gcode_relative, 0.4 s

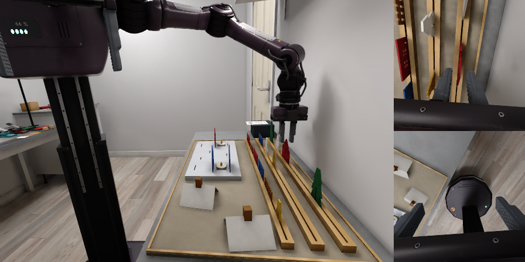R 439 69 378, 0 0 -100, 0 -100 0, 110. L 290 680 110, 0 0 -100, 56 83 0, 22. Base. Camera 739 104 349, -87 41 -27, 45 89 -7

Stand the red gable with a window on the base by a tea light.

T2 G91 G1 X-1.1 Y0.2 Z-16.2
